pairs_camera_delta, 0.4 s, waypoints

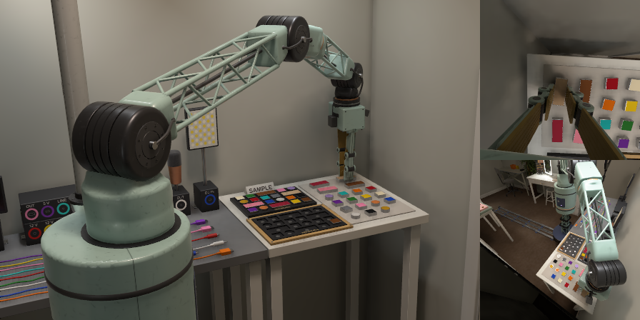R 366 41 2208, 5 95 32, 28 29 -91, 27. Base. Camera 795, -4 -95 -32

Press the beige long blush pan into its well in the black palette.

position x=-12 y=-11 z=-31 rotation rx=+0.3 ry=-0.3 rz=+0.0 grip=-9 | base forward=+0 left=+0 turn_left=+0.0
